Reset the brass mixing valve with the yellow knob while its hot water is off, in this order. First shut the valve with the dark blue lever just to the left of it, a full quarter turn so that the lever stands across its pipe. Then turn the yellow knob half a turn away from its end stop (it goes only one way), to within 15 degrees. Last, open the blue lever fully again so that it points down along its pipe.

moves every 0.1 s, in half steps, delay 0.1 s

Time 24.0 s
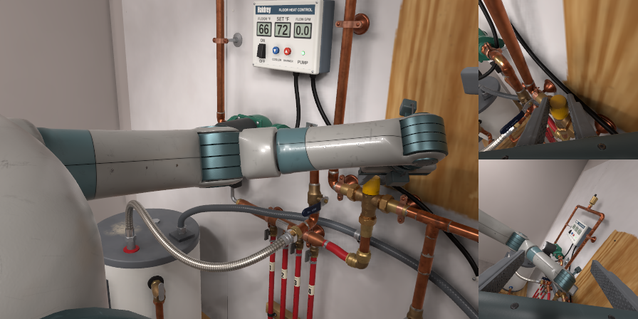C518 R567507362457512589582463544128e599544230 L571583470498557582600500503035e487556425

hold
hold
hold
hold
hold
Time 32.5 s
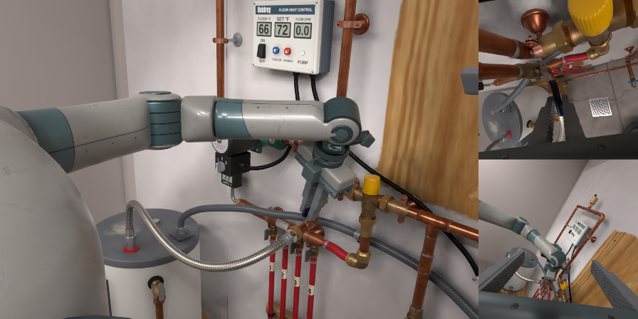C518 R567507362457512589581463544128e599544230 L538605471491590543553541426015e459544445

R496498503 L508540509536500462500
L510544512541500453500
L515546516542500450500
L519546517542500450500
L522544521540498451500
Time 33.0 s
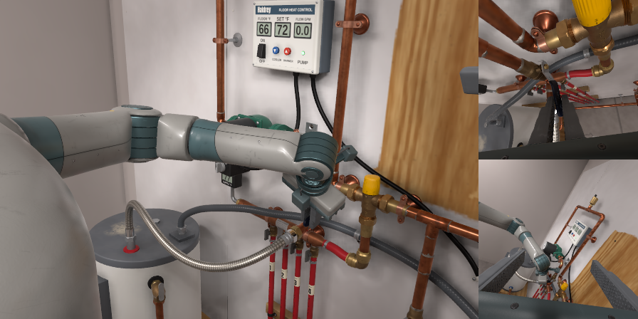C518 R566507361457512589581463544128e599545231 L540610472513575564568540438014e449552448

L524540522540498451500
L529536526540498451500
L529532528542498450500
L531526529542498450500
L533522529544498450500e515570469
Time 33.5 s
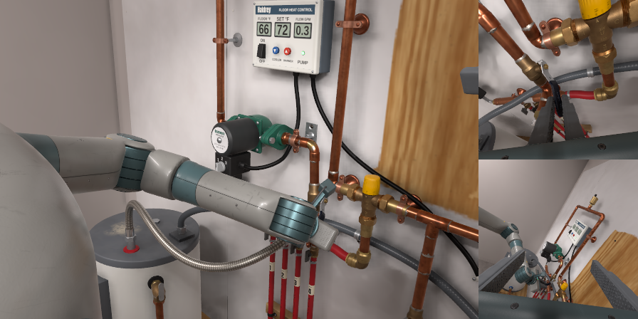C518 R566507362457512589581463545128e599545231 L545617476533545583582529451015e444566446

L534516531542498450500
L536512533542496450500
L536508533542496450500
L536502534543496452500
L534498533543496452500
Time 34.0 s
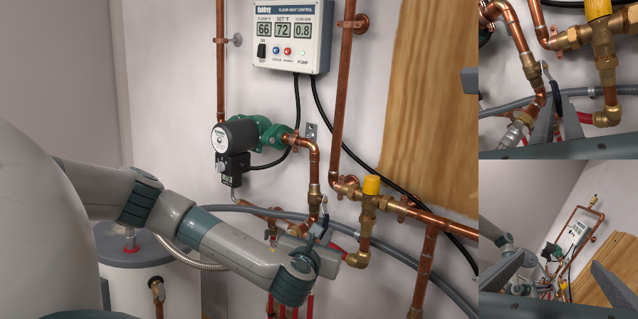C518 R566507362457512589581463545128e599544231 L551620480540505592591509460014e448581439

L532494531539496457500
L529492528534496462500
L522490523526496471500
L514494514509500492500
L505498507494502511500
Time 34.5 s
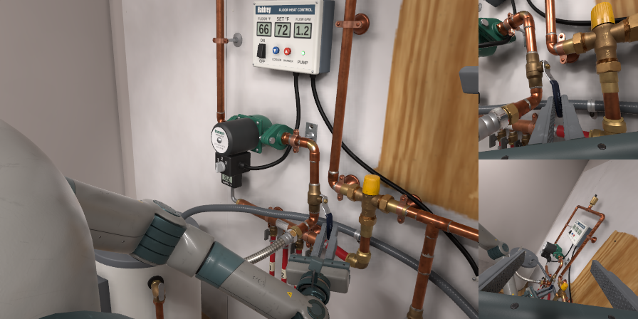C518 R566507361457512589581463545128e599544231 L555619484534472590593492463014e459593427

R501500504 L505498503489504518500
L502498502
hold
L504496501
R498498498
